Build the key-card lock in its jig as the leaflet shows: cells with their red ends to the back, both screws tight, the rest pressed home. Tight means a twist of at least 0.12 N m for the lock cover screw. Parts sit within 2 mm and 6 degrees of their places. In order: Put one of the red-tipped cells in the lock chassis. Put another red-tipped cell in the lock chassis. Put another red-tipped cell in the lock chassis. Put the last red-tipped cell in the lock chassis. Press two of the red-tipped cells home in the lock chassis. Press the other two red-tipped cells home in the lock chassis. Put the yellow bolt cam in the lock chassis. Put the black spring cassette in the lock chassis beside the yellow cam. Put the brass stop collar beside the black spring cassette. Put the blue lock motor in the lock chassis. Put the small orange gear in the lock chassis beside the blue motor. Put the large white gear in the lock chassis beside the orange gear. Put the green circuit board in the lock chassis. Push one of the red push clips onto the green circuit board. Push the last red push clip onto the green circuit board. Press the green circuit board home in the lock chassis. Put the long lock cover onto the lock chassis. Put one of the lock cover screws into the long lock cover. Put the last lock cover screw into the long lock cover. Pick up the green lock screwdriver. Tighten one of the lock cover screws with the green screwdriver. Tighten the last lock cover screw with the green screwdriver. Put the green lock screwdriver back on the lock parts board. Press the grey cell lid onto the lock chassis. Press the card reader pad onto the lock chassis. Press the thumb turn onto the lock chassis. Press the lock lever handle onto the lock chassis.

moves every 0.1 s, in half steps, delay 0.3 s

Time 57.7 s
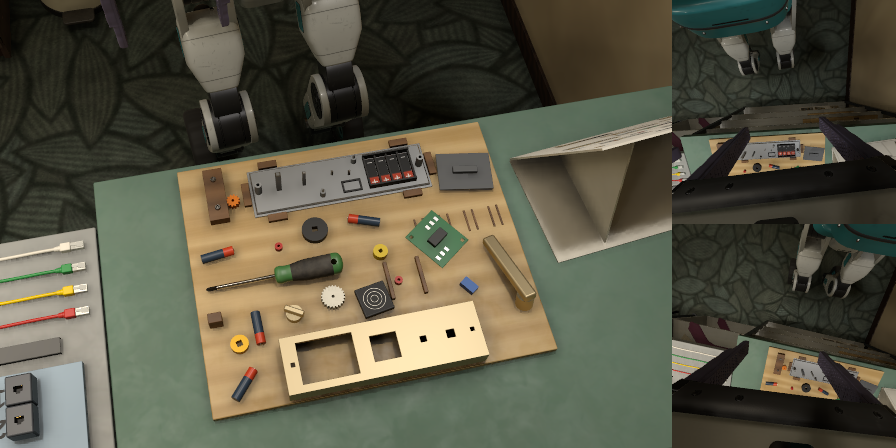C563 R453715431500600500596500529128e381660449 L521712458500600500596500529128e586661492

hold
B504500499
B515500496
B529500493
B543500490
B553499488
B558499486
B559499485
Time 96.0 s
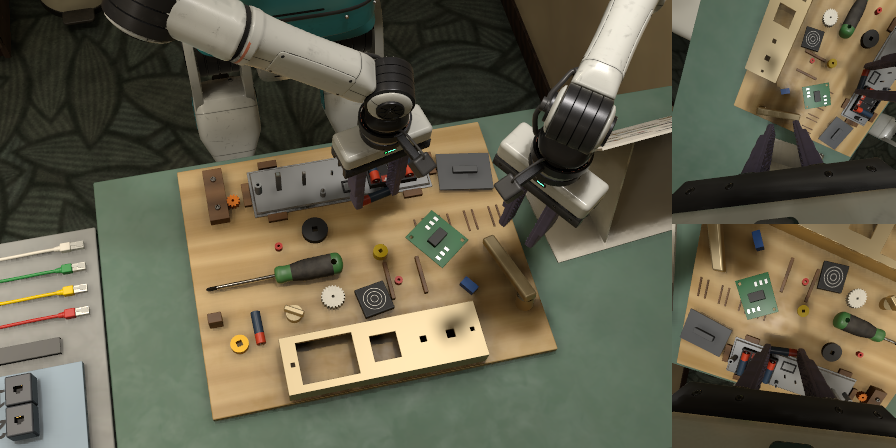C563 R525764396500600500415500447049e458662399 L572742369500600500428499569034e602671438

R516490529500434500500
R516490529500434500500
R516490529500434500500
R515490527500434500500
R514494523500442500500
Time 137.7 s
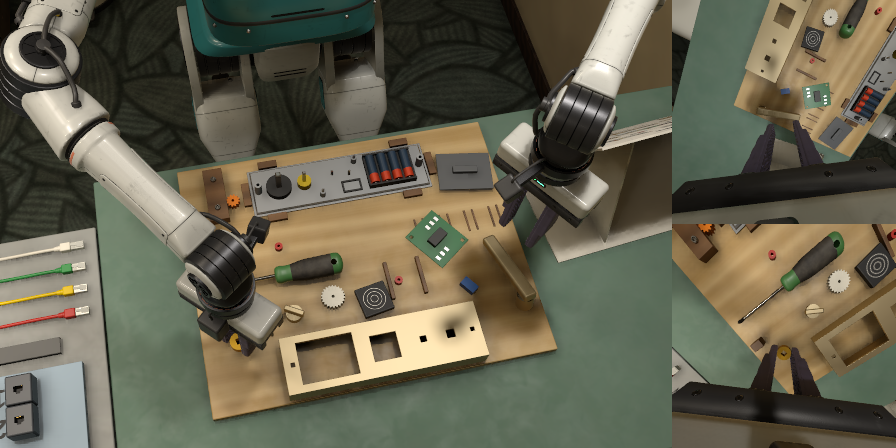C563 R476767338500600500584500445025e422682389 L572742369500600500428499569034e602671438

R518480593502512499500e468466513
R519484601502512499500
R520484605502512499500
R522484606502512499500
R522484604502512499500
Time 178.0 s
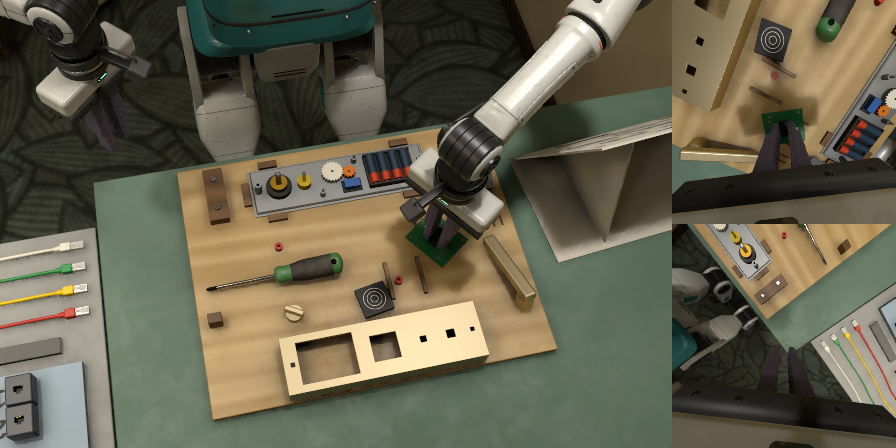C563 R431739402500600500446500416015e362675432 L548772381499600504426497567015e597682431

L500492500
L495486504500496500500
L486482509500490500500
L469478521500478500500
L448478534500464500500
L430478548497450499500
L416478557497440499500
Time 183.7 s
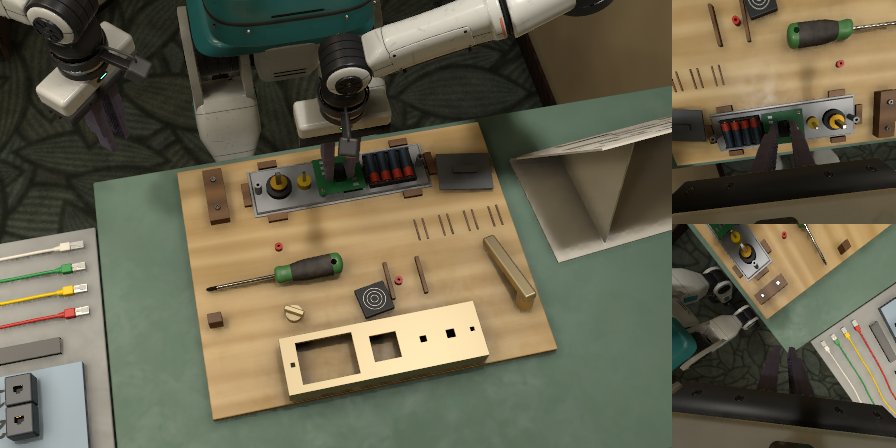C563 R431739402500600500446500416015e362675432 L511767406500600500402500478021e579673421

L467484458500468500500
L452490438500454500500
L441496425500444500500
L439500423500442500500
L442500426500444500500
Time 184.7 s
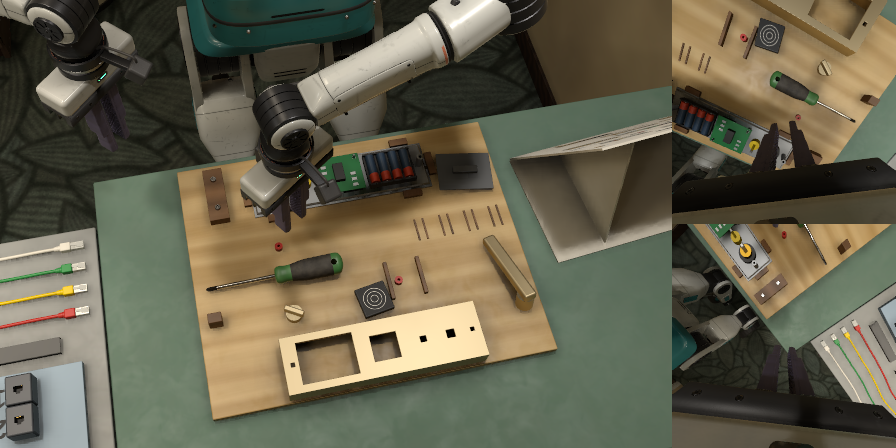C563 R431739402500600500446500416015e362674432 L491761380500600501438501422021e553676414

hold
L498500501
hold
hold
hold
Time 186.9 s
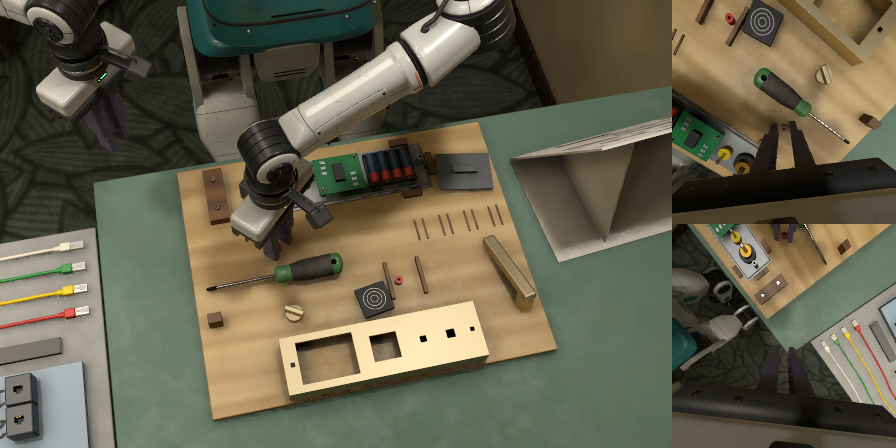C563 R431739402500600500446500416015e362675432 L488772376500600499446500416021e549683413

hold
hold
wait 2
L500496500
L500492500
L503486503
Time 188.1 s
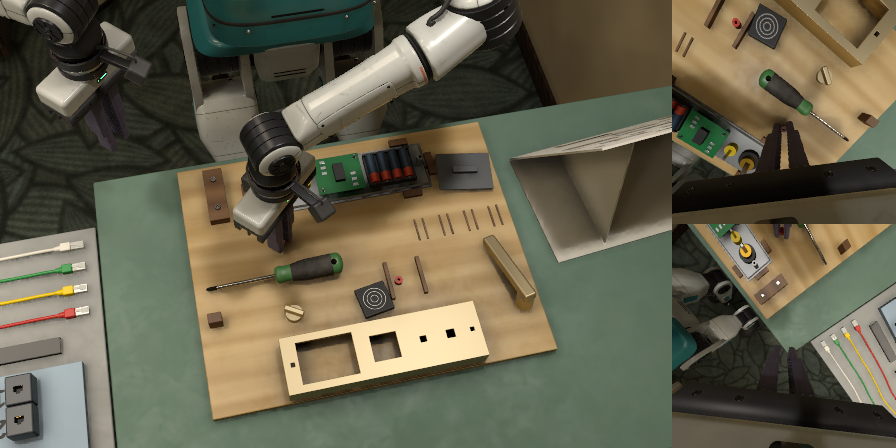C563 R431740402500600500446500416015e362675432 L490768379500600499446499416011e553679414

L552474567e562460522
L544482557e549468520
L530494539504500499500
L517504520
L507510508
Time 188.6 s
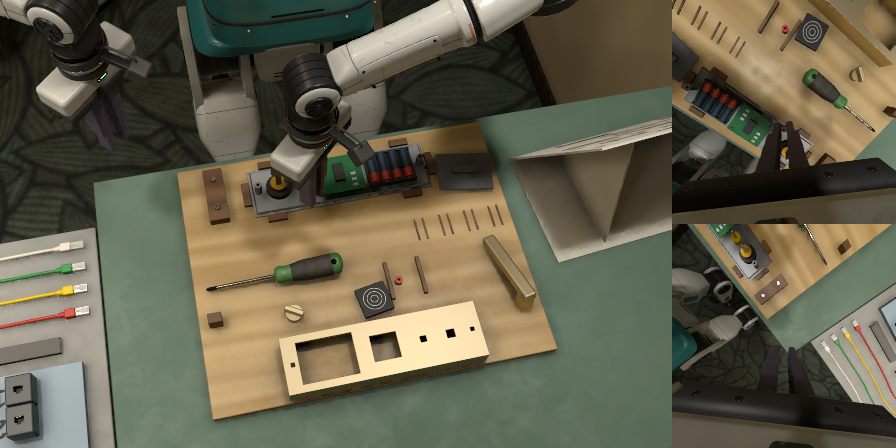C563 R431739402500600500446500416015e362675432 L503761396500600499446499416011e570669419

L501510504
L500508500
L500506500
hold
hold
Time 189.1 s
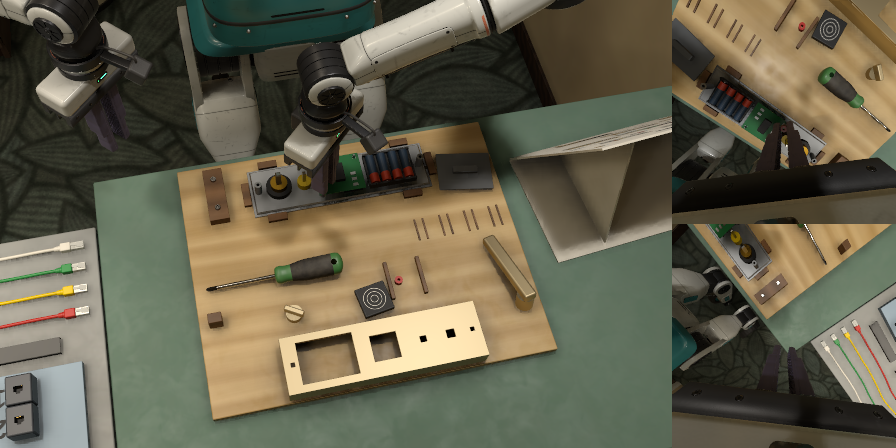C563 R431739402500600500446500416015e362674432 L505763398500600500446500416011e572669419

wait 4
L500502500
L500506500
L500508500
L500510500
L500512500
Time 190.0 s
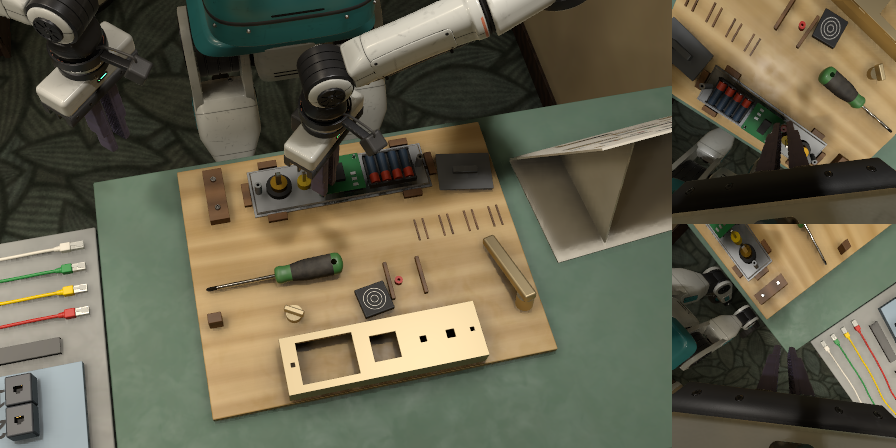C563 R431739402500600500446500416015e362674432 L505764398500600500446500416011e571669419

L500510500
L499506498
hold
hold
hold
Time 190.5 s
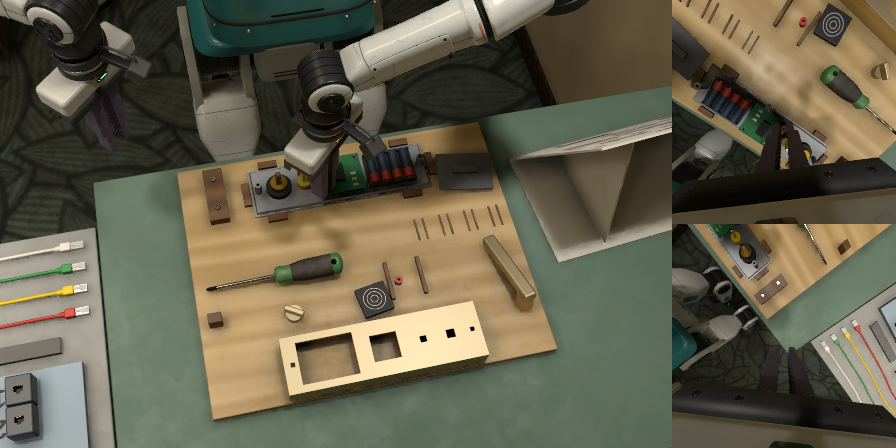C563 R431739402500600500446500416015e362674432 L505766398500600500446500416011e571671419

L500502500
L500504500
L502508499
L502512499
L502514499
L502518499
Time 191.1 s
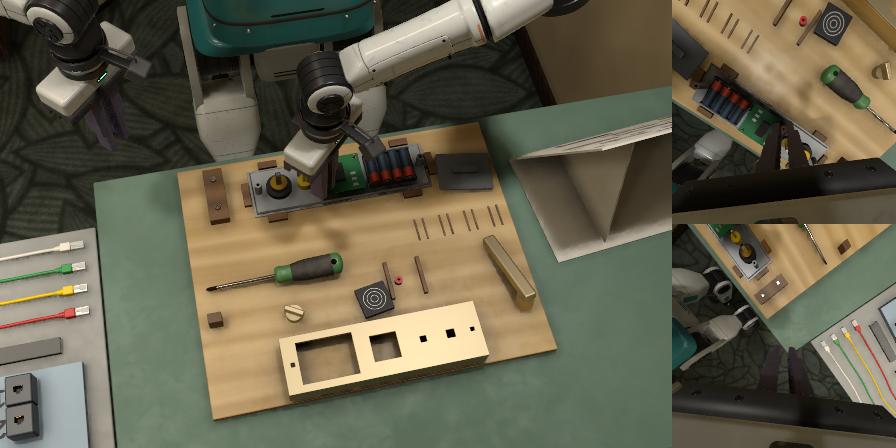C563 R431739402500600500446500416015e362674432 L505767398500600500446500416011e571671419

L502522499
hold
hold
hold
L502518499
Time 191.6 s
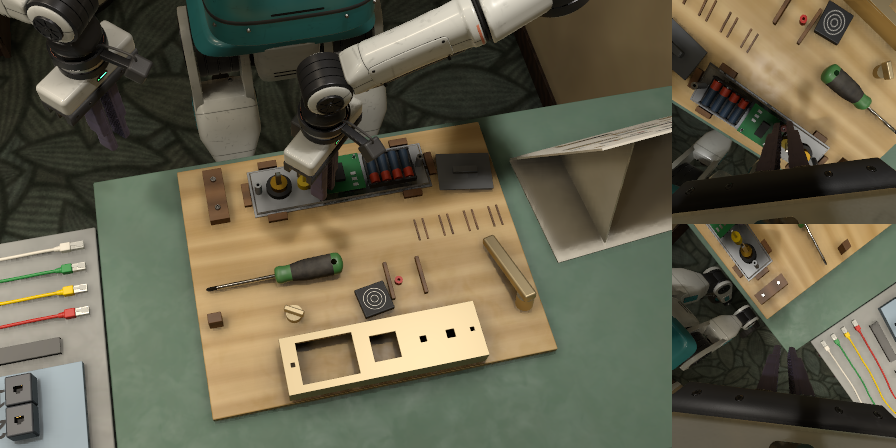C563 R431739402500600500446500416015e362674432 L504767398500600500446500416011e571672418

L502514499
L502508499
L502502499
L500498500
L500496500
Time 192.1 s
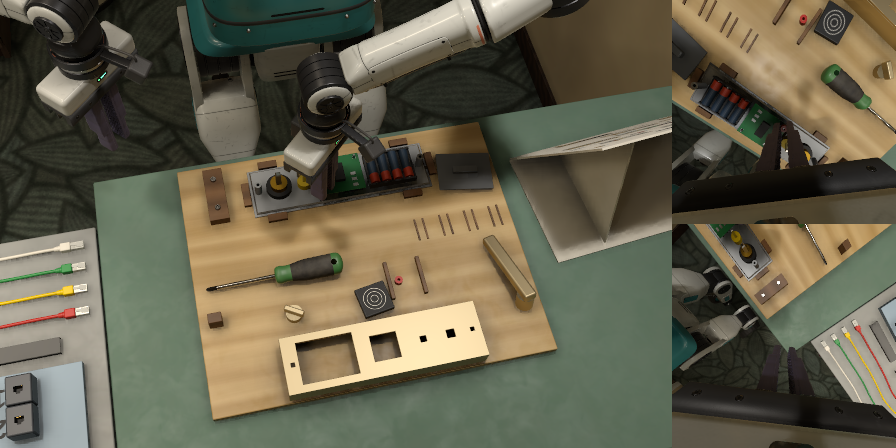C563 R431740402500600500446500416015e362674432 L504767398500600500446500416011e571671419

hold
hold
hold
R500500500 L500498500
L500500500500500500510
L500500500500500500506
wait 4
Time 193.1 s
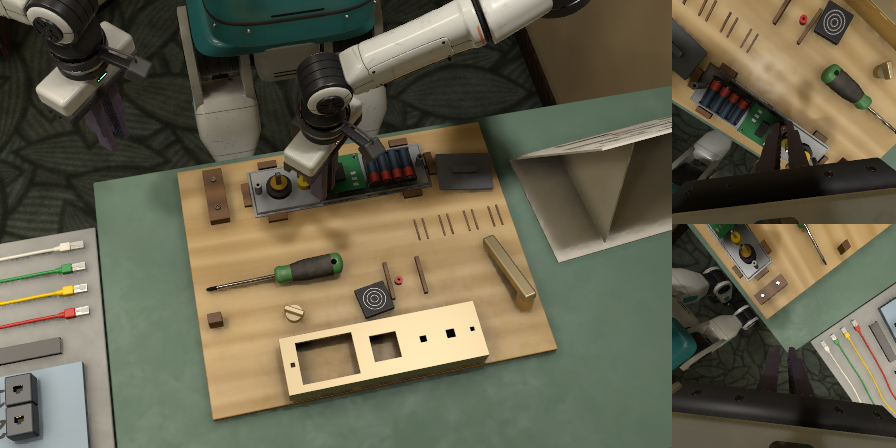C563 R431739402500600500446500416015e362674432 L504767398500600500446500416011e571671419

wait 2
L500492500
L502482499
L506470494500496500500
L511464484500490500505
L529472465500478500500
L545484445500466500500
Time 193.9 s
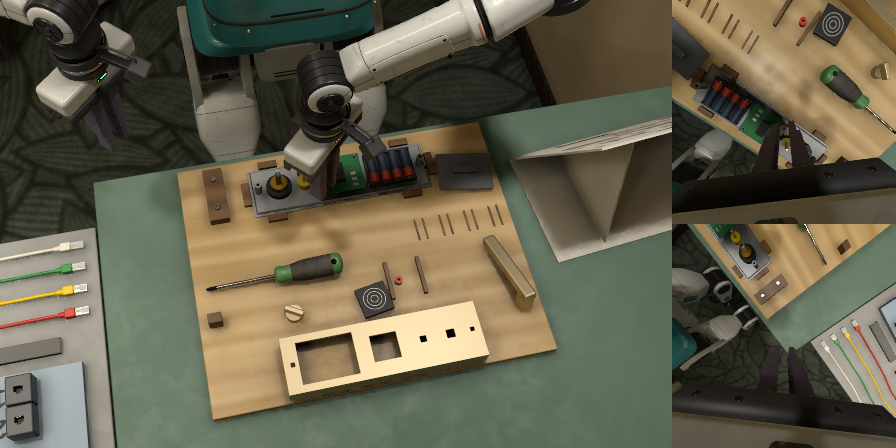C563 R431739402500600500446500416015e362674432 L505765398500600500446500416017e572670419

L562496427500454500500
L573504415500444500500
L576506410500442500500
L571506416500446500500
L559506430497456499500
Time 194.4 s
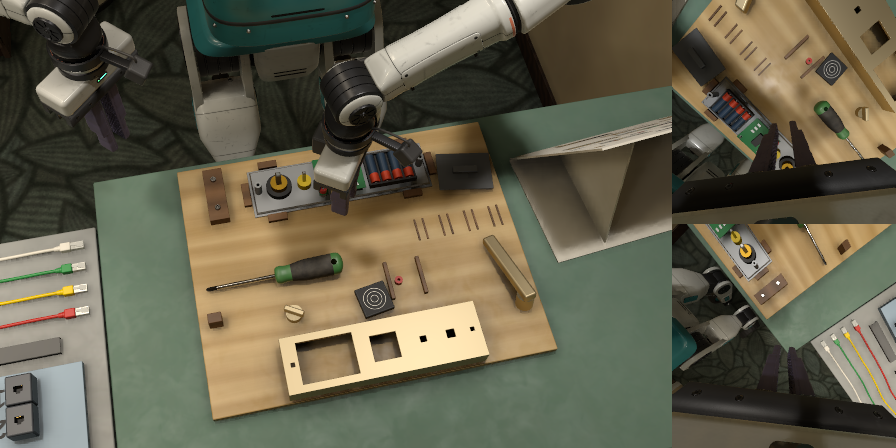C563 R431739402500600500446500416015e362674432 L519760382500600500480500402022e578670422

L546504443497464499500
L529502461499476498500
L518500477500486500500
L510500491
L503500497
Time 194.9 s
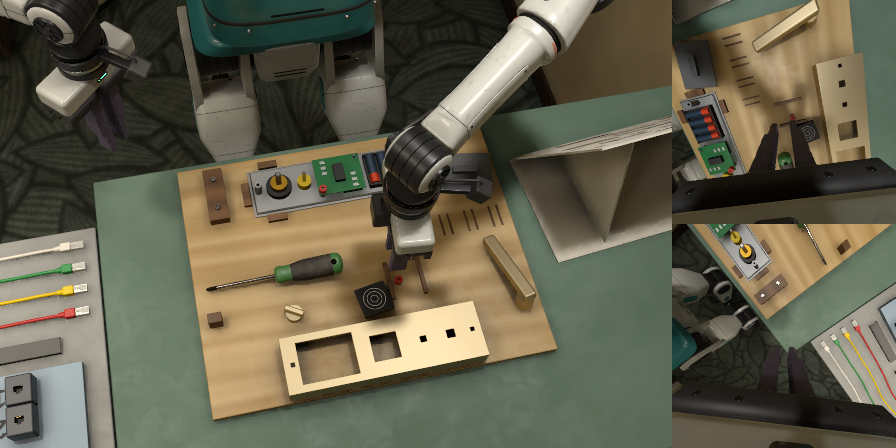C563 R431739402500600500446500416015e362674432 L533761365500600500517500402022e579674421

hold
hold
hold
hold
L500508500
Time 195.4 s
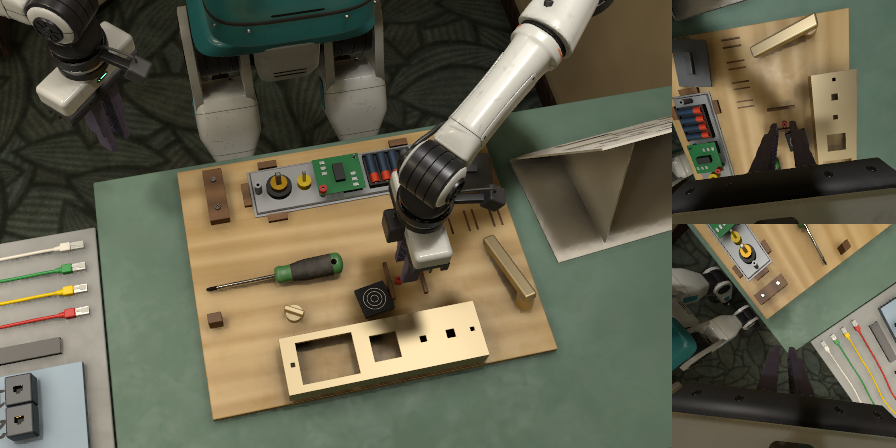C563 R431739402500600500446500416015e362674432 L535761363500600500521500402022e579674421

L500518500
L500528500499500498500
L497534499
L497534499
L500528500
L500520500
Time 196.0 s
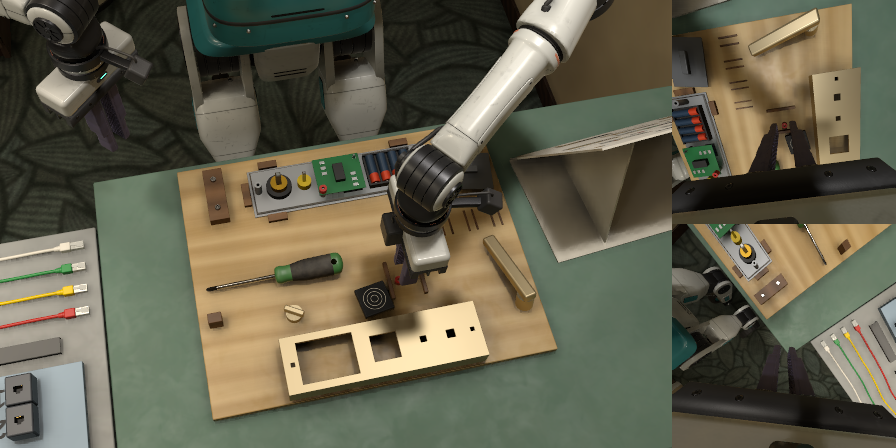C563 R431739402500600500446500416015e362674432 L534765363500600500521500402022e578677420

L500516500
L500510500
L500506500
hold
hold
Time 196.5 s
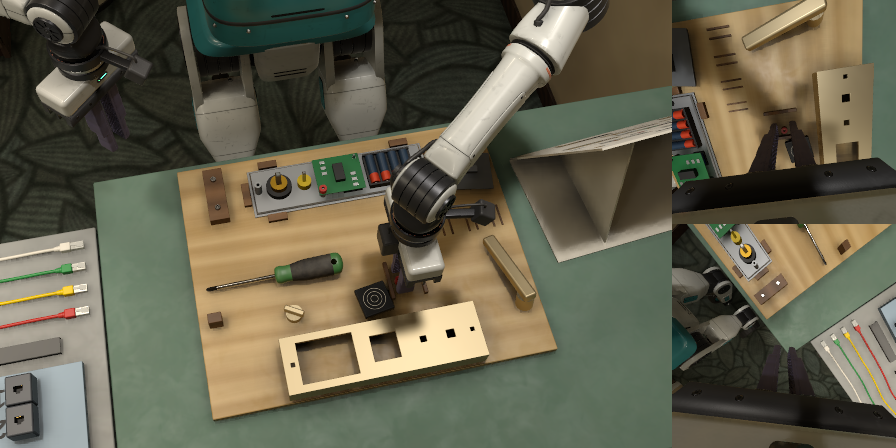C563 R431739402500600500446500416015e362674432 L534772363500600500521500402022e577680419

hold
L500500500500500500478
hold
hold
hold
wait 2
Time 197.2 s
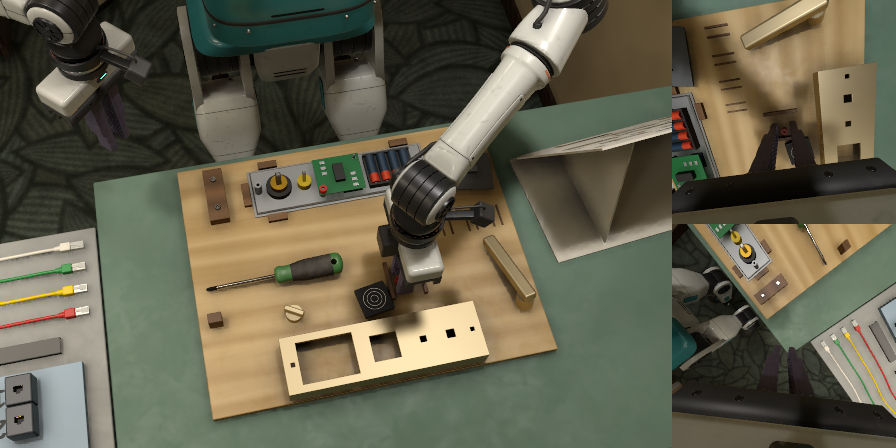C563 R431739402500600500446500416015e362674432 L534772363500600500521500402010e577680419

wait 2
L500494500
L500488500
L499480504
L496474514500504500500
L490472533500510500500e515468512
L483476552500516500500
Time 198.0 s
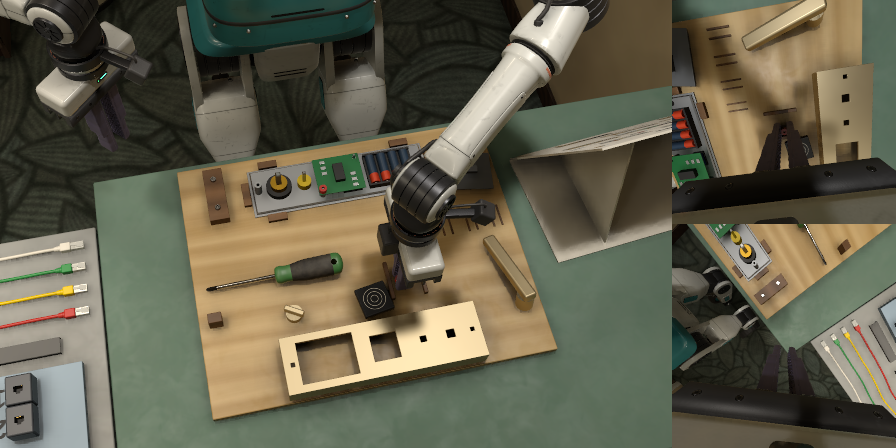C563 R431739402500600500446500416015e362674432 L534769364500600500521500402011e578679420

L478482573500522500500
L473486591502526499500
L470486600503530501500
L468486601503530501500
L468488601502530499500
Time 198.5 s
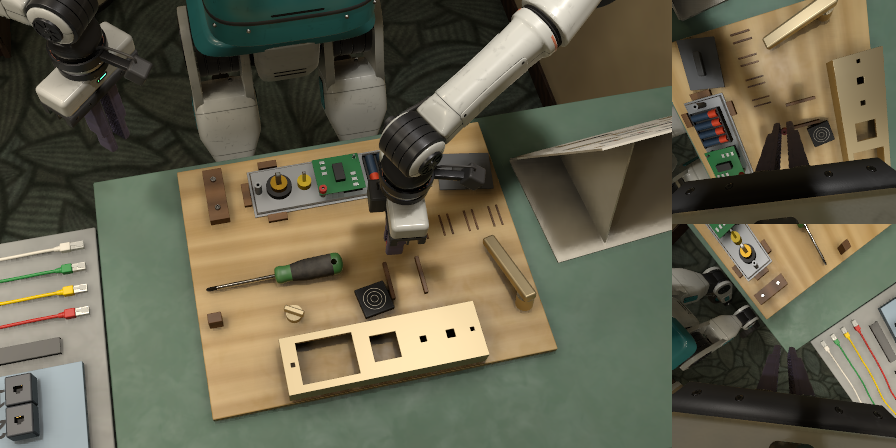C563 R431739402500600500446500416015e362674432 L529764379501600499504499400011e584670424

L467488599502530499500
L472490587502526499500
L478496573503520501500e491484503
L485504549503514501500
L492508528502508499500
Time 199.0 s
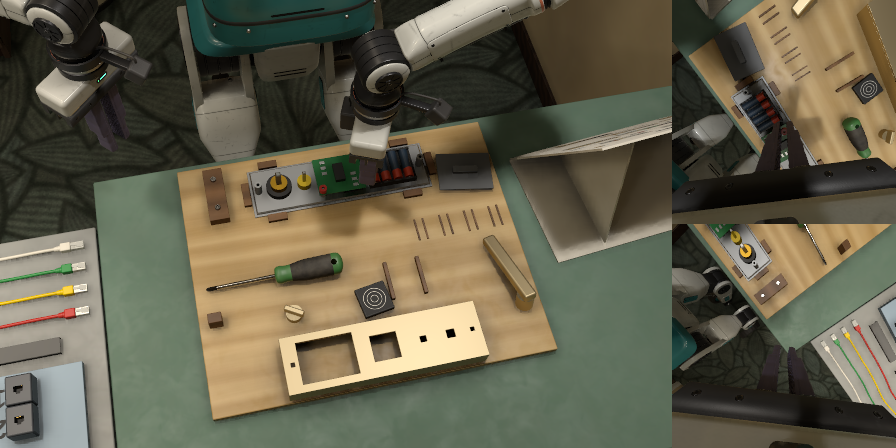C563 R431739402500600500446500416015e362674432 L520760408501600499475499403011e586664428

L496512512502504499500
L499512503
L499508498
L500506500
hold
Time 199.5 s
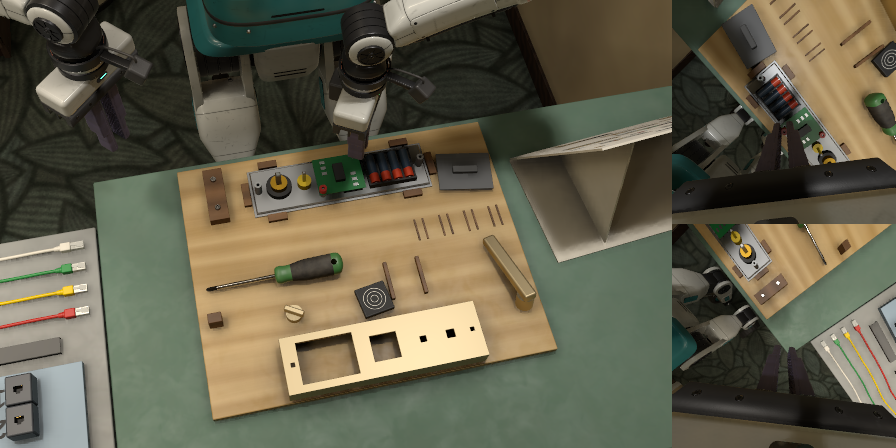C563 R431739402500600500446500416015e362674432 L518763413501600500470500405011e584664427

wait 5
L500502500
L500504500
L500508500
L500510500
L500512500
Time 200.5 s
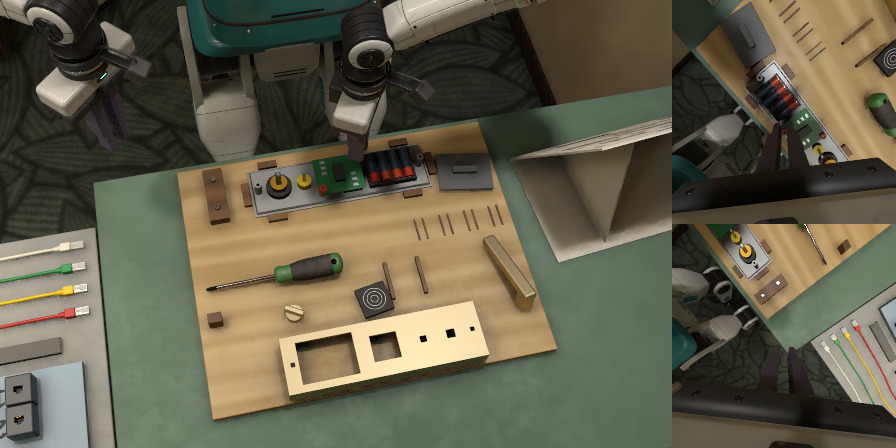C563 R431739402500600500446500416015e362674432 L518764413501600500470500405011e584664427

L499510498
L500506500
L500504500
hold
hold
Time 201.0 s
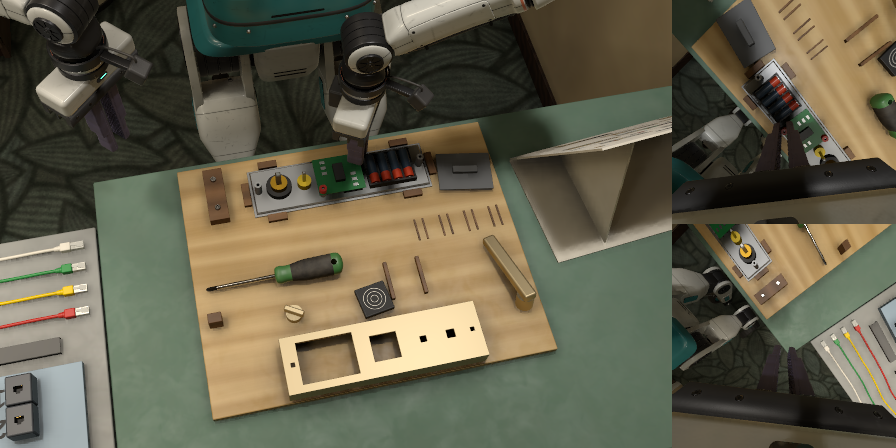C563 R431739402500600500446500416015e362674432 L518766413501600500470500405011e584666426

hold
L500502500
L500504500
L500508500
L500512500
L500516500
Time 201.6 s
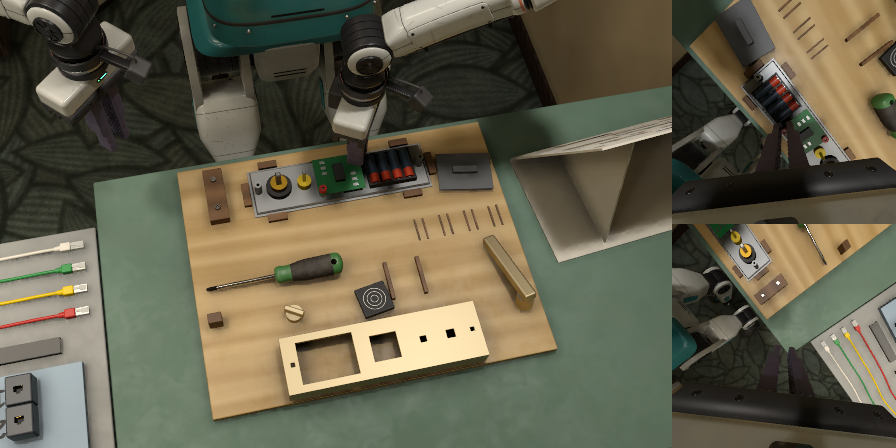C563 R431739402500600500446500416015e362674432 L518767413501600500470500405011e584666426

L500520500
L502522499
hold
L502520499500500500500
hold
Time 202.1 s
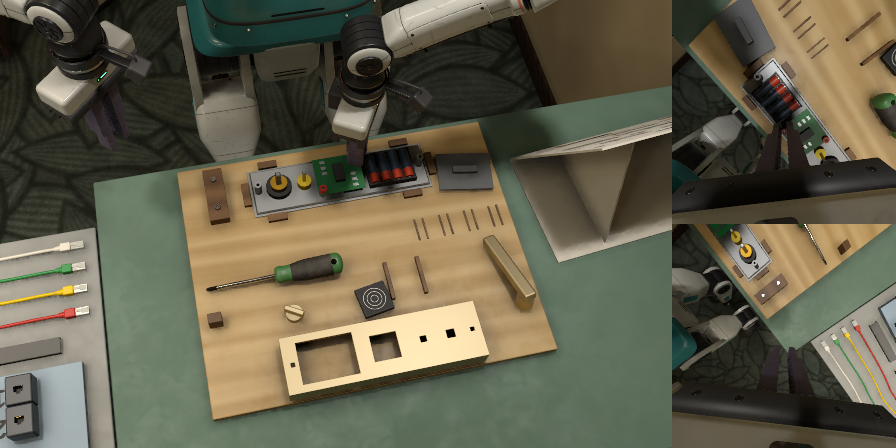C563 R431739402500600500446500416015e362674432 L518768413500600500470500405011e584666425

hold
L502518499
L500514500
L500508500
L500502500
L500498500
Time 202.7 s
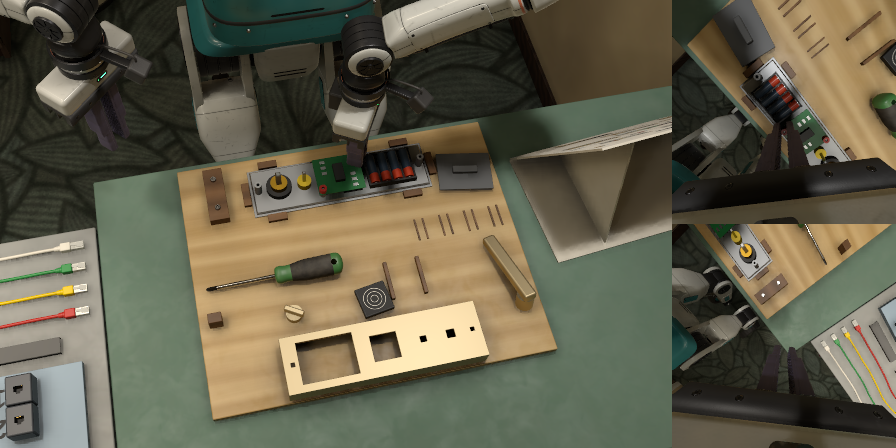C563 R431739402500600500446500416015e362674432 L518768413500600500470500405011e584667425

L500496500
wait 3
L500498500
L500500500500500500510
L500500500500500500506
hold
hold
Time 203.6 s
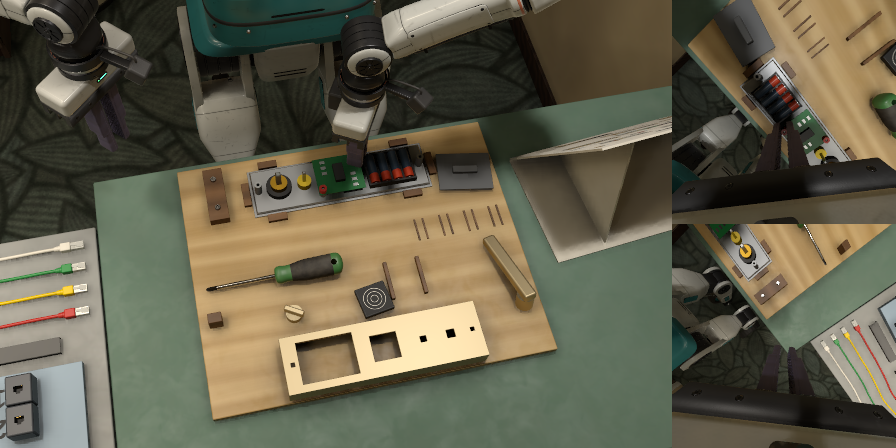C563 R431739402500600500446500416015e362674432 L518768413500600500470500405011e584667425

hold
hold
L500492500
L499482498
L502472493
L504466486501496502500
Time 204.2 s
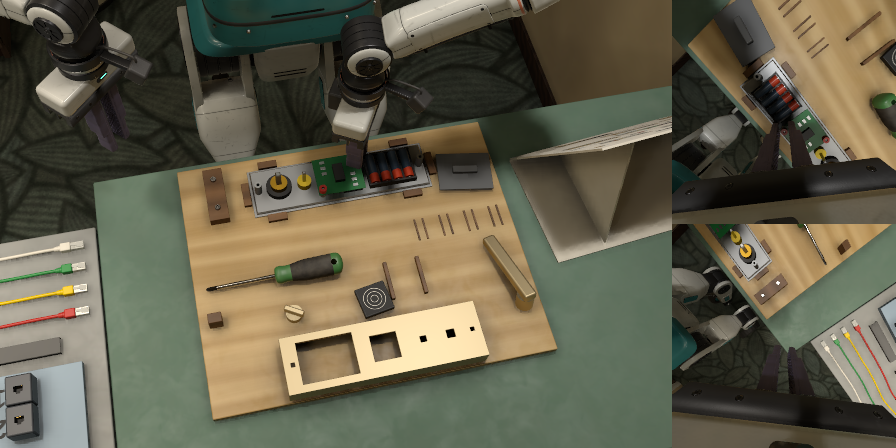C563 R431739402500600500446500416015e362674432 L518767413500600500470500405017e584666426

L509470463502492506500
L514480441503488509540
L517490418504484511540
L522496402502480514540
L524498393503480516540
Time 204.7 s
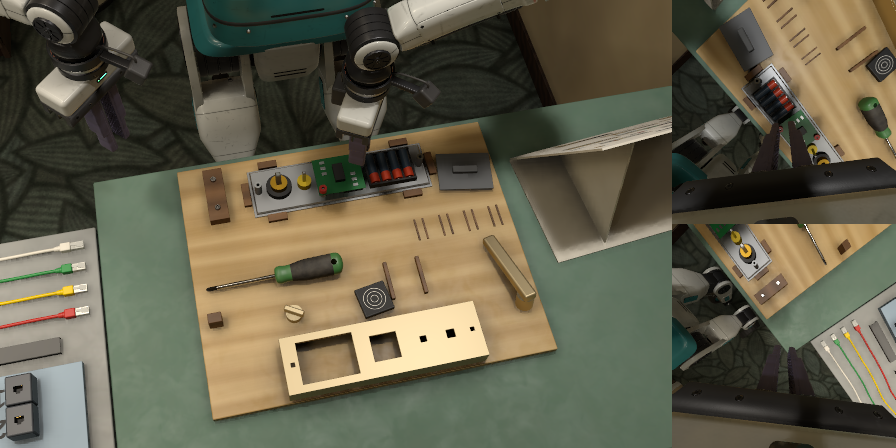C563 R431739402500600500446500416015e362674432 L519760407497600500474500404017e588665429

L525500391501480516540
L525500391499478515540
L525500391499478515523
L523498389499478515500
L523500391499478515500
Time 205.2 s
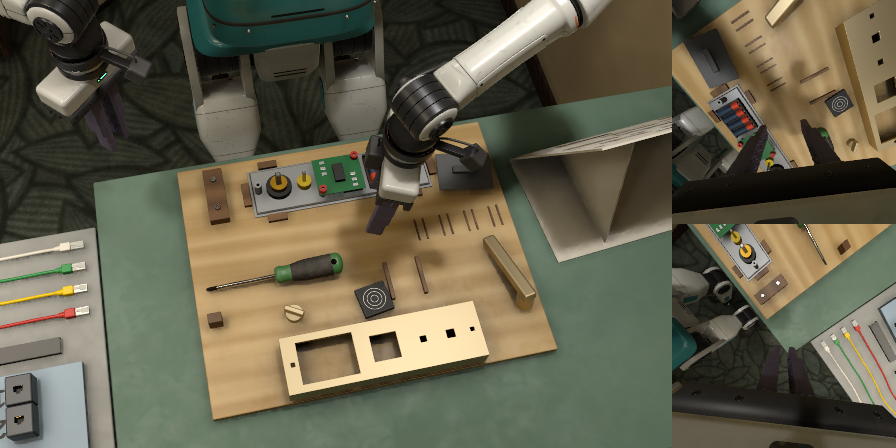C563 R431739402500600500446500416015e362674432 L526759380483599502492500400080e591674427

L522500394497480516500
L522500400496482514500
L516498415495484510500
L512498433496486508500
L508500455497490505500
